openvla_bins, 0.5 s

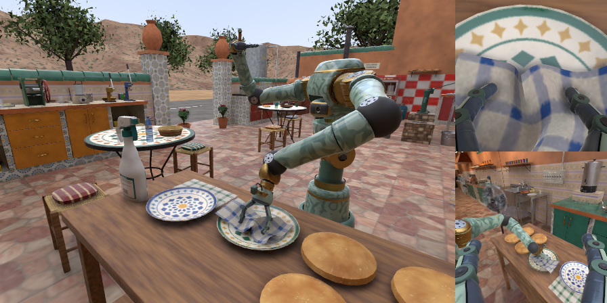R 64 -411 909, 16 35 -92, -99 3 -16, 83, tips 0 -50 96, 0 49 97. L 62 186 596, -38 91 -19, -75 -18 64, 58, tips 0 35 96, 0 -34 97. Camera 1167, 0 -96 -28

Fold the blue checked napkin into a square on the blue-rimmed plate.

128 128 128 128 128 128 255 128 128 128 128 128 128 124 127 129 103 135 102 178 128 128 128 128 128 128
